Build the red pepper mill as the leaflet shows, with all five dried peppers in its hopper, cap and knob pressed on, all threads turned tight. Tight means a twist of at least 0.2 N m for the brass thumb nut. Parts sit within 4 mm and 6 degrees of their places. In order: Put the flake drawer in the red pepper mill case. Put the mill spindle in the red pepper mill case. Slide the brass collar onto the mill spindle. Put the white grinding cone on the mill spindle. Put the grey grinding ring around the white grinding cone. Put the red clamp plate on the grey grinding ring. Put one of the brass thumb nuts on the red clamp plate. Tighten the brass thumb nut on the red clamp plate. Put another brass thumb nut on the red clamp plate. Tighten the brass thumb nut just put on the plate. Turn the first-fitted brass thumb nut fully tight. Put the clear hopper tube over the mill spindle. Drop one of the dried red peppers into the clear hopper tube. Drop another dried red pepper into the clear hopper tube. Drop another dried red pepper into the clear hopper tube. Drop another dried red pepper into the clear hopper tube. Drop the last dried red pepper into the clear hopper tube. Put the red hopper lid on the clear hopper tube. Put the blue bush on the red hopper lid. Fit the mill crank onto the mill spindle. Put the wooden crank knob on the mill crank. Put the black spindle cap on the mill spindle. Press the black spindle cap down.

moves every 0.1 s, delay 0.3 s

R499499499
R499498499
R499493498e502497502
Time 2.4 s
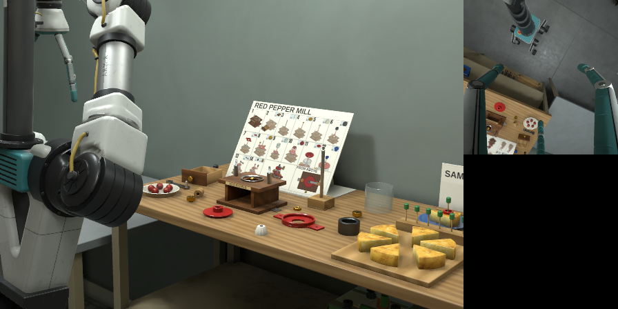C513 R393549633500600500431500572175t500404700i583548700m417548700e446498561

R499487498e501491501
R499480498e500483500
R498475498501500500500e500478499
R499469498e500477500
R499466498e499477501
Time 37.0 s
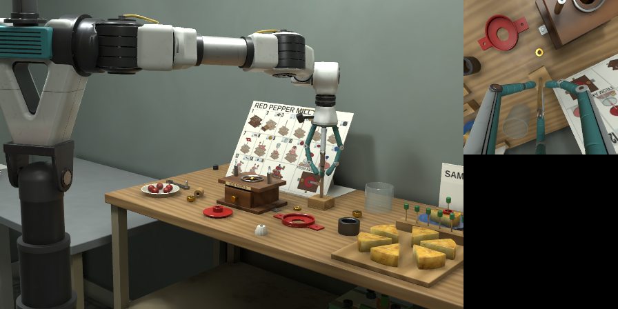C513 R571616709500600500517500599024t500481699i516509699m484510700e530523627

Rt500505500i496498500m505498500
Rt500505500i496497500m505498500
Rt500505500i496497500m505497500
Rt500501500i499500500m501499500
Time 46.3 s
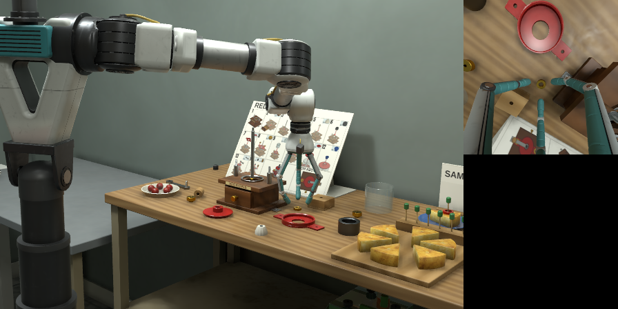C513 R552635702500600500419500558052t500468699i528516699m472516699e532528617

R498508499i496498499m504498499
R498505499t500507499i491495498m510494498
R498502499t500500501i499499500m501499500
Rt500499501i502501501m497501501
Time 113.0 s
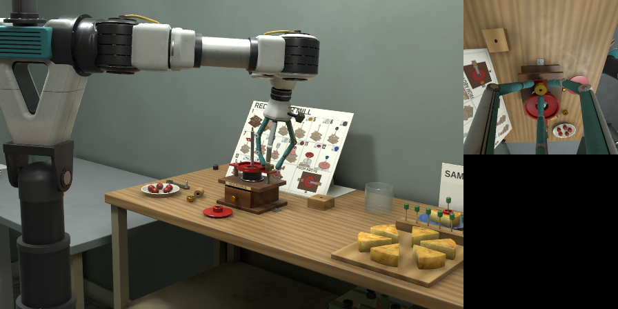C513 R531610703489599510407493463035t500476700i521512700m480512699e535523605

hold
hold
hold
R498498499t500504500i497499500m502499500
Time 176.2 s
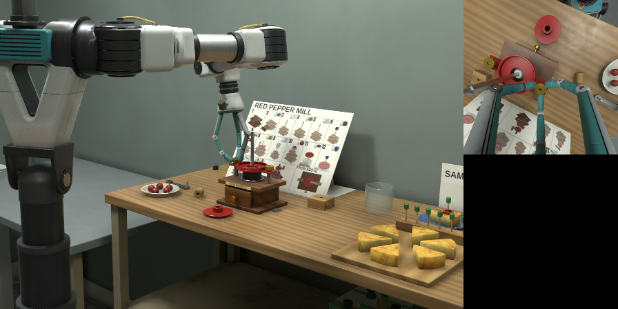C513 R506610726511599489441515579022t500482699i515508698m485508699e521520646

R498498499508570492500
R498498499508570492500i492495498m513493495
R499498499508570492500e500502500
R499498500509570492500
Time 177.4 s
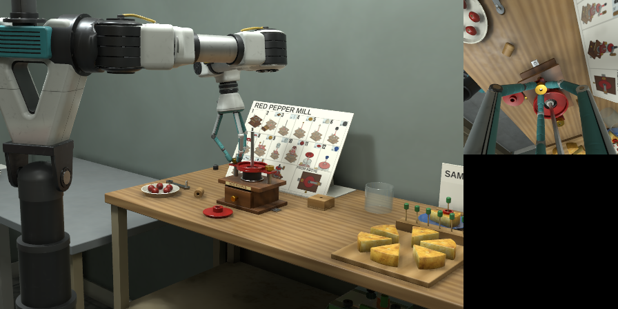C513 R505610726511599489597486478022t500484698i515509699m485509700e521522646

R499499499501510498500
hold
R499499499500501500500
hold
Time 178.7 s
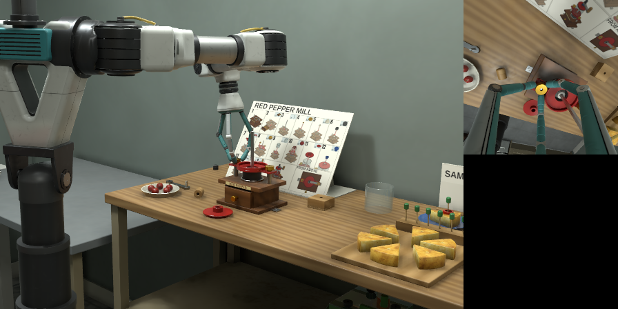C513 R505610726511599489573484434027t500481698i517510700m483511700e521522646

R498499499492434507500e500498499
R499499499492434507500m499502500
R499499499492434507500
R499499499492434507500t500499500m500501500e500498500
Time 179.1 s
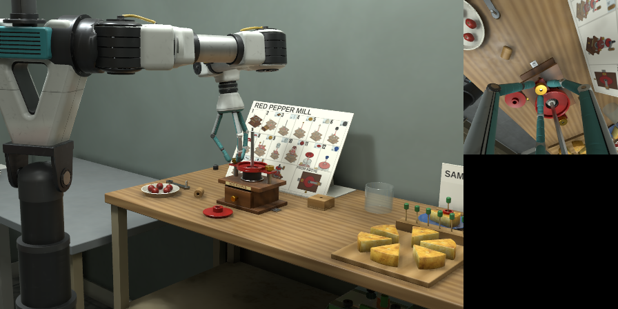C513 R505610726512599490599487490032t500479699i520511700m480511700e521522646

R499499499492434507500
R499498499492434507500m501499500
R498499500492433507500
R498499501493433508500m505504500e500498501
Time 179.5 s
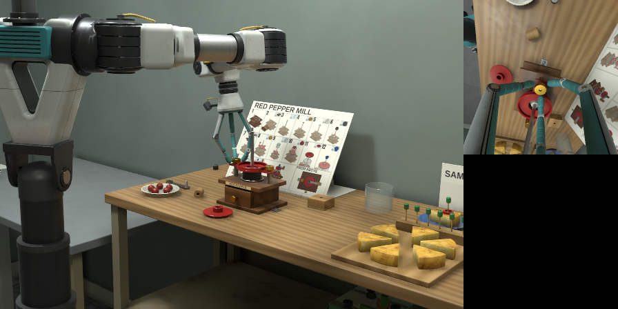C513 R506610726512599489579497561035t500477699i521512700m478513700e521521646

R498500501492433508500
R499498500492434507500
R498498498492434507500
R499498498492434507500m499500500e500498500
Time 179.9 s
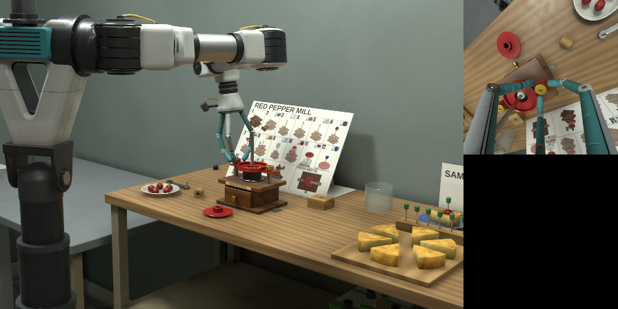C513 R506610726512599489515509598035t500476699i521512700m479512700e521521646

R499499499492434507500
R499498499493434507500
R498499499493434507500
R498499499492433507500
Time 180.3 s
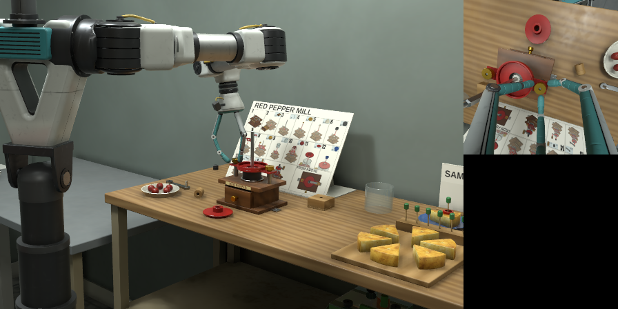C513 R505610726511599489442516580034t500477699i521512700m480512700e521520646

R499499499492433507500e499497502
R499499500492434507500
R499499500492434507500
R498499499493434507500
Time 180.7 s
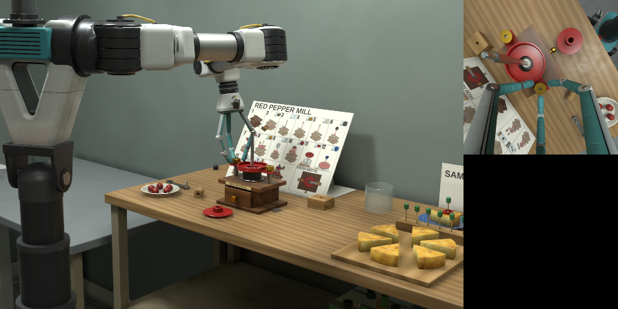C513 R505610726512599490402513517035t500476699i521512700m479512700e521520646

R498498499493434507500e501498499
R498498499493434507500
R499498499492433507500
R500499499493445506500
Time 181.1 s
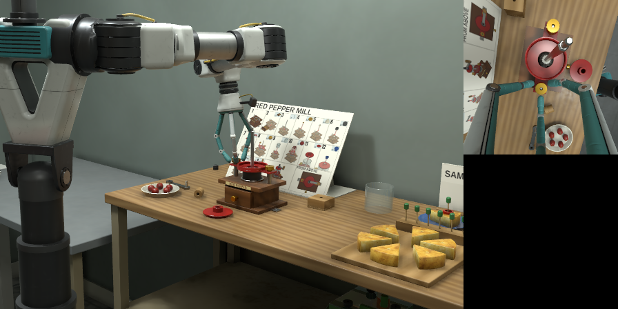C513 R506610726512599489417504444035t500476699i521512700m479512700e521519647

R499499499496465504500
hold
hold
hold
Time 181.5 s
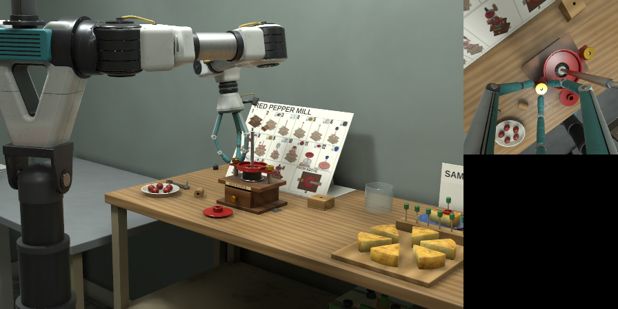C513 R506610726511599489476492403035t500476699i520512700m479512700e521519647

hold
R499498499t500502500i497499500m503498500
Rt500505500i496498500m505497500
Ri496497500
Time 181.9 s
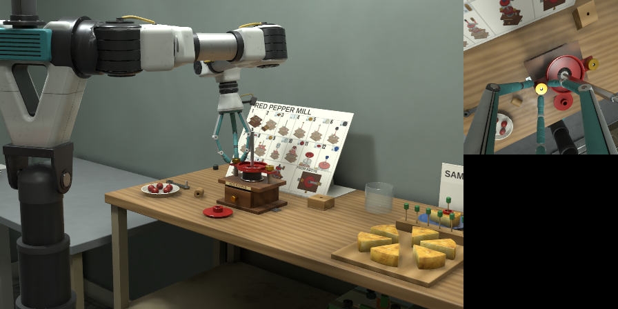C513 R505610726511599489490490401035t500476699i520512700m479512700e521519646

R498499499500503499500t500505500i500499500m505497500
R498500500503522497500t500501500i499499500m501499500e499499502
R498500500505543495500t500504499i493496498m506497498
R499499500507560493500t500506498i489494497m508495497
R499499499508567493500e500501501
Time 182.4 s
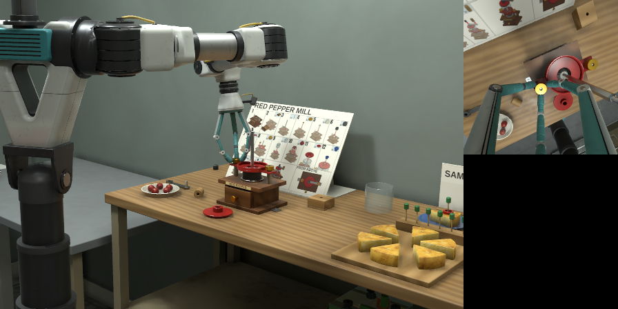C513 R506609726511599489490491401026t500481699i518510700m484509700e521519646

R499499499508569493500t500507498m509493497
R498499499509570493500i492497498
R498499499509570492500m508494497
R498499499508570492500m507494497e500501499
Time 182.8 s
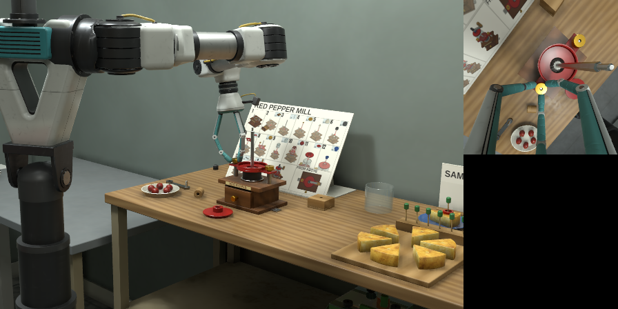C513 R506610726512599489437499422023t500483699i517508699m486510699e521519647

R498499499508570492500
R498498499508570492500
R498499499508570492500e500501499
R498498499508571492500
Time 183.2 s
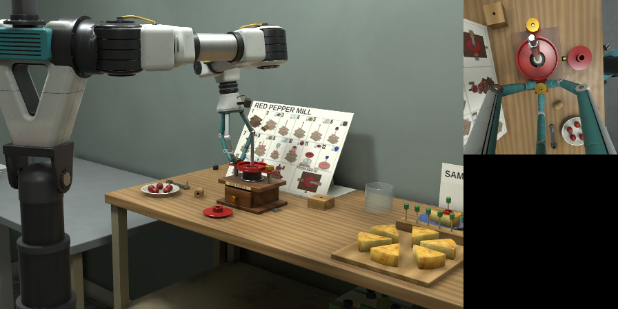C513 R506610726512599490401511491022t500482699i517507699m486509699e521520646

R498499498508571493500i491497498m507493498
R498499499509570493500t500507498i493498499m506493498
R498499499509570492500t500509497i493497498m508493497e501501498
R498499499508570492500i493496498m510493496
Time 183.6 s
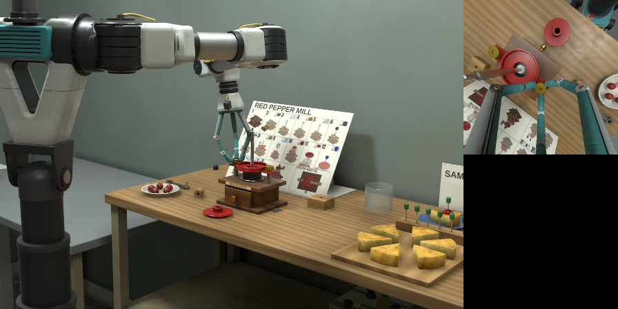C513 R506610726512599489426516566022t500482699i517507699m486509699e521520647

R498498500508570492500i494496498m510494496
R498498500508570492500t500508498i496496499m509495497
R498498500509570492500i495496499m510494496e501502498
R498498500509571492500t500509497i493495498m511492495
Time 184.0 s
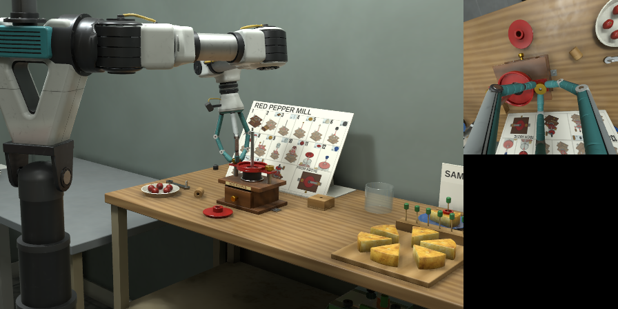C513 R506610726512599489498511599022t500482699i516507699m485508700e521520646

R498498500509571492500t500510497i492494498m512491495
R498498500509570492500i492494497e500501500
R498499500508570492500
R498499500509570492500m510489495
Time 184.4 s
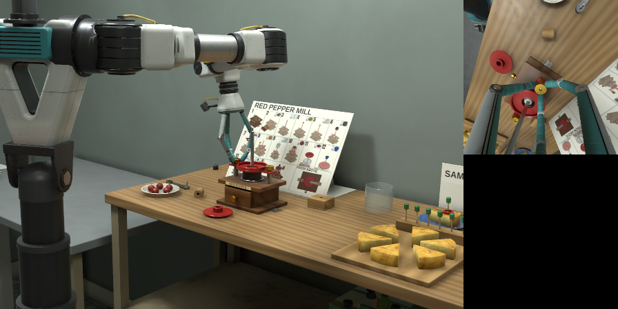C513 R506610726512599489571499571022t500483699i516507699m485509700e521521646

R498499501509570492500e500503500
R499499500508567493500
R499498501506548495500
R499498500503527497500
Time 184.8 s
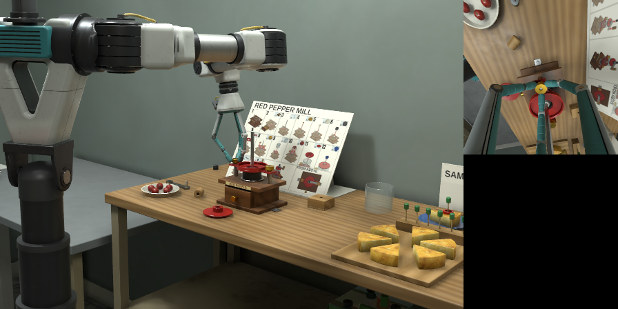C513 R506610726512599489599488498021t500483699i517507699m487510699e521522646

hold
hold
R499499500t499506499i493496498m509490496
Rt499505499i495497498m507491496
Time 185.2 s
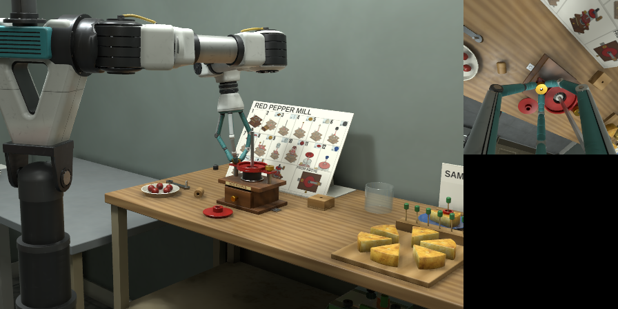C513 R505610726511599489580485442021t500484698i517507699m486510700e521522646

Rt499506499i494496498m509490496
Rt499508498i492495498m511489495
Rt500506498i494496498m509492496
R499498500t500502499i498499499m503497499
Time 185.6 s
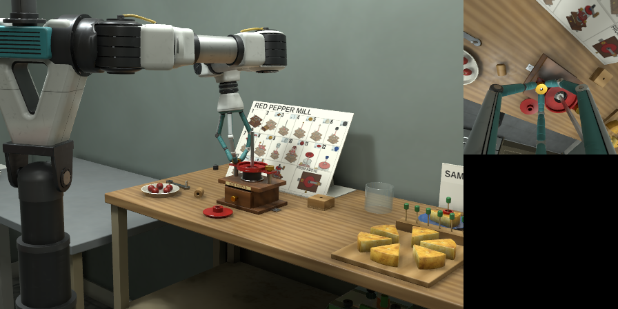C513 R505610726511599489578484439022t500484698i517507700m486509700e521522646

Rt500499500i501500500m499500500
Rt500498500i502501500m499501500
R499499499500496500500t500498501i502501500m499501500
R499499499498479502500t500497500i503501500m498501500
R499499499495458504500t500497500i503502500m497501499e500498500
R499499499493443506500
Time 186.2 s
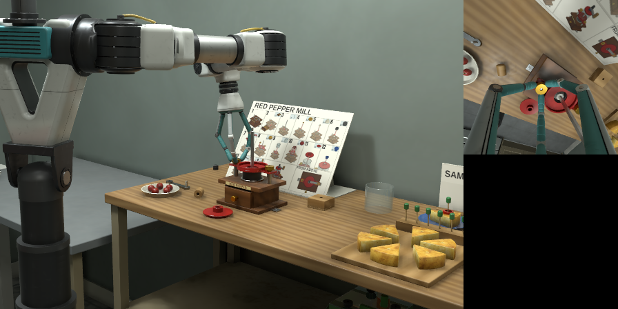C513 R505610726511599489578484439025t500482698i518508700m484511700e521522646

R498499499493436507500t500498501i501502500m497501500
R498499499492434507500e500498499
R499499499492433507500t500498501
R499499499492433507500t500499500
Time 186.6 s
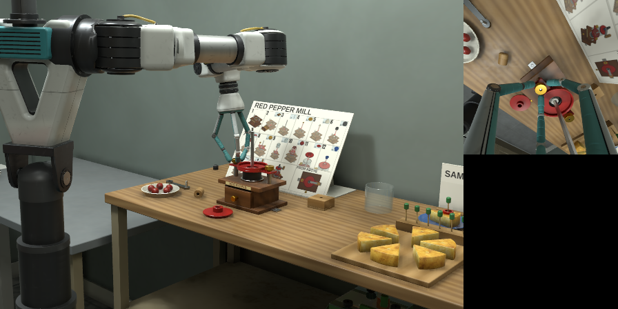C513 R506610726512599489595486473032t500479698i521510700m481511699e521522646

R499499499492433507500e500497500
R498499499492433507500i499501500
R498498499492433507500
R498499500492432507500m504502499
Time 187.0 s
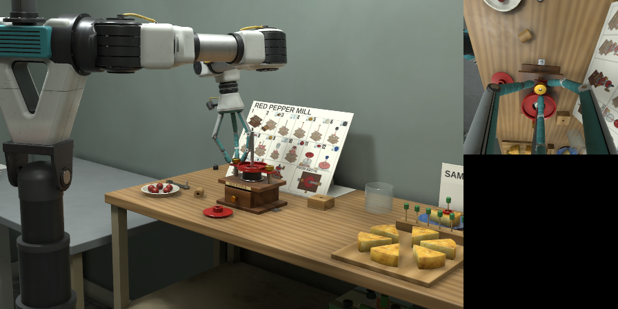C513 R506610726512599489588495547035t500477700i521511700m479512700e521521646

R498499501492432508500m506504499e500500500
R498499501492432508500m505506500
R499498500492433507500m501500500e500498500
R499497498492433507500t500499500m499500500
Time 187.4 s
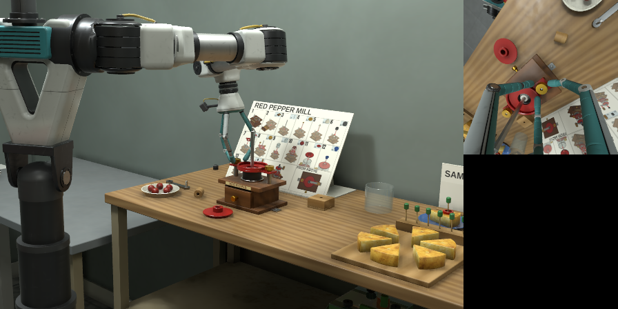C513 R506610725512599489531507595035t500477699i521512700m476507699e521521646

R499498498492433507500
R499499499492433507500e500499500
R498499499492433507500
R498499499492433507500
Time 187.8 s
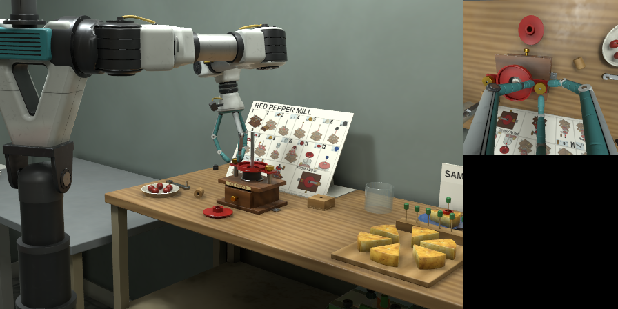C513 R506610726512599489455515588034t500477699i521512700m480512699e521520646

R498498499492432507500e500499500
R499499500492432507500
R499499500492433507500e499497502
R499499500492433507500
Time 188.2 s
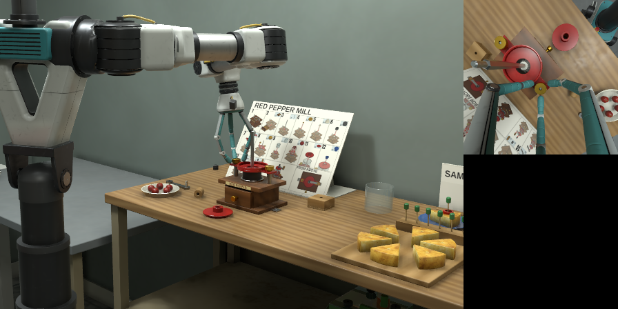C513 R506610726512599489406514530035t500476699i521512700m479512699e521520646

R498498499492433507500
R498498499492433507500
R498498499493436507500e501499498
R499499499495454505500i502499500
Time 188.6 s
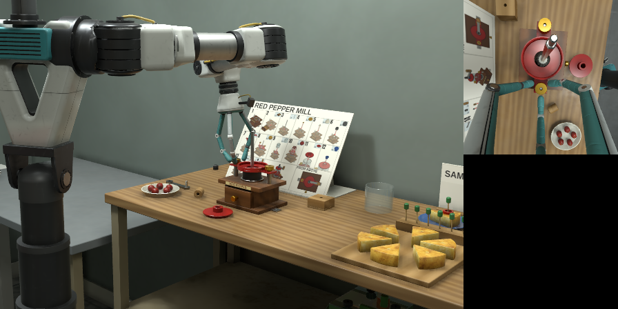C513 R506610726512599489411506455035t500476699i521512700m479512699e521519647

hold
R499499499499490501500
hold
hold
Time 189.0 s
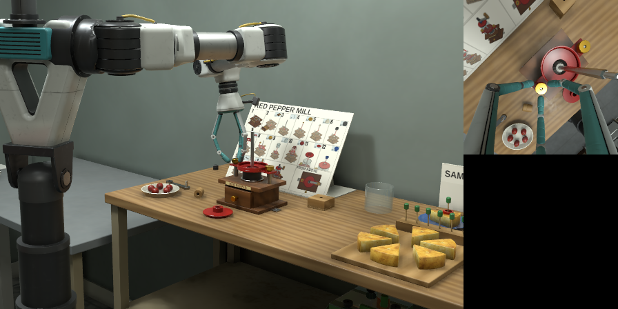C513 R506610726512599489462495408035t500476699i520512700m479512699e521519647

hold
hold
R498498499t500505500i495498500m504497500
R498497499m508495500
R499498499i495498500m504498500
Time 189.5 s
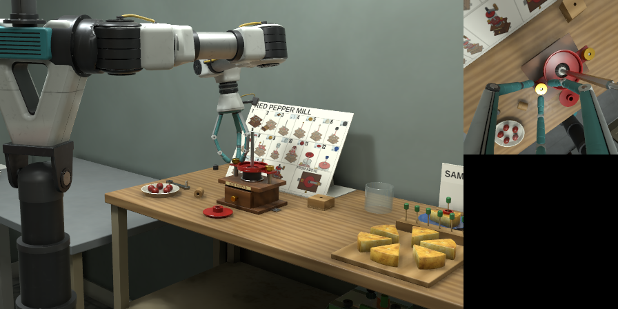C513 R506610726512599489470493405035t500476699i521512700m479512699e521519647

R499499499500504500500t500505500i500500499m504498500
R499500499503522498500t500501500i498498499m502499499
R498500499505543495500t500504499i493496498m507496498
R499499499507558493500i493496498m505496498e500501500
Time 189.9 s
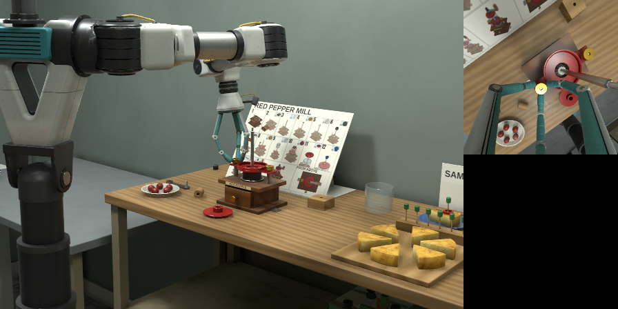C513 R506610726512599489470493405026t500481699i517510700m484509699e521519646

R499499499508565493500t500504498i493498498m506495498
R499499500508567493500t500505498i492499498m506494498
R499499499508568493500m506493498e500501500
R499498499508568493500i491499498
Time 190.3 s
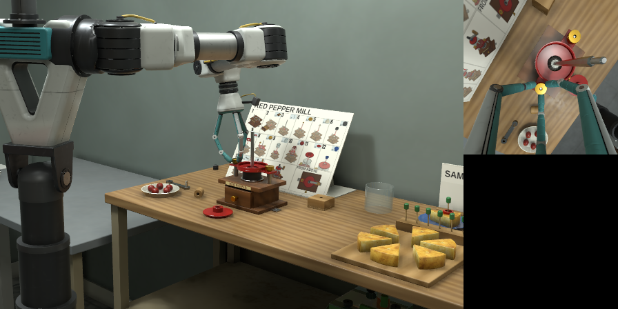C513 R506610726512599489430501429023t500482699i517508699m486510699e521519646

R498498499508568492500
R498499499508568492500e500502500
R498499500508569492500
R498498500508569493500
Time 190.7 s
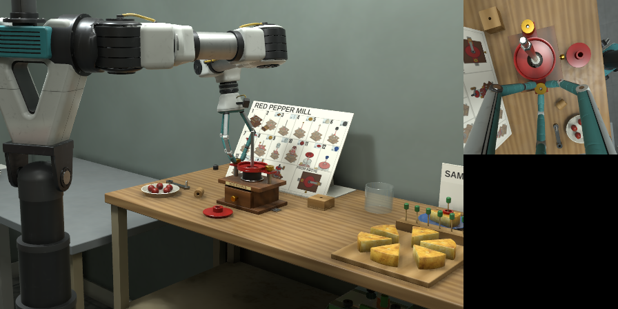C513 R506610726511599490401511499022t500482699i516508699m485509699e521519646

R498498499508569493500e500500500
R499498499508568493500t500507498i493499498m505493497
R498498499508568492500
R498499499508568492500
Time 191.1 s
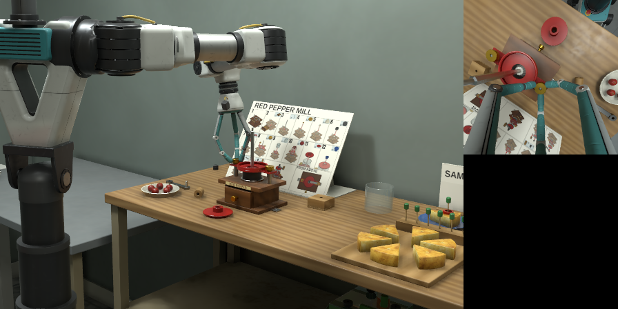C513 R506610726512599489430516570022t500481699i515508699m486509699e521520646

R498498499508569492500e500504500
R499498499508569493500
R499498499508569492500t500506498i494499499m507492497e500502500
R499499499508568492500t500507498i493500499m508488496
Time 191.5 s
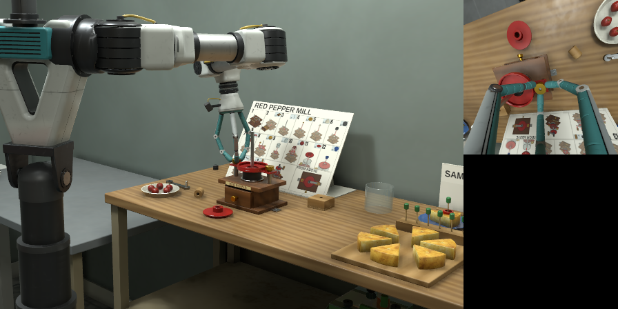C513 R506610726512599489501511599022t500482699i515508698m485508699e521520646

R498498499508568492500t500506498i494500499m507490497e500501500
R498498500509568492500i492501499
R498499500509569492500t500507498i490501498m507486496
R498498500509569493500t500506499i493499498m507490497e501501498
